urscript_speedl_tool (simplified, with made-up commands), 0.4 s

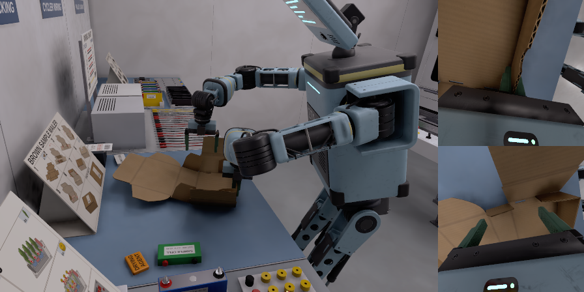R -45 531 1177, 0 100 1, 100 0 -5, 110. L 97 627 997, -2 100 0, 100 2 -5, 3. Base. Camera 647, 2 40 92, 100 -5 0

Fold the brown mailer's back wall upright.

right: speedl(in_tool([0.000, -0.077, 0.099, 0.00, 0.00, 0.00]), a=5)
right: rq_move(0)
left: speedl(in_tool([0.000, 0.000, 0.000, 0.00, 0.00, 0.00]), a=5)
left: rq_move(255)
set_base([0.000, 0.000, 0.000])
